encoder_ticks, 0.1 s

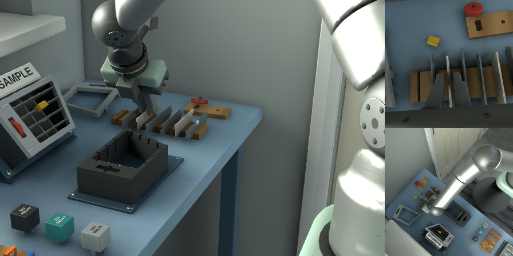R joints 47 50 26 94 106 -48 115, 531 -387 39, 0 -53 -85, -100 -1 0, 13. Torso joints 504. Base. Camera 40 609 487, 34 -85 -41, -93 -38 2
2582,2618,2341,3118,3249,1504,3353,13,504,0,0,2048

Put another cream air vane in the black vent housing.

2579,2622,2339,3118,3246,1506,3357,13,504,0,0,2048
